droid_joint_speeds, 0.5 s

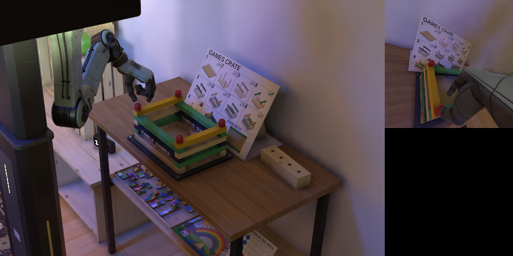R joints -40 -13 127 -38 -103 69, 409 111 187, 0 1 -100, 75 -66 0, 19, tips 20 30 148, 20 83 150, 8 52 90, -13 49 80. Torso joints 825. Base. Camera -665 -1613 1289, 52 68 -52, 80 -60 0

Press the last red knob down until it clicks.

[0.08, -0.01, -0.10, 0.03, 0.13, 0.00, 0.84, 0.000, 0.000, 0.000, 0.000, 0.000, 0.000, 0.000, 0.000, 0.000, 0.000, 0.000, 0.000, 0.000, 0.000, 0.000, 0.000]
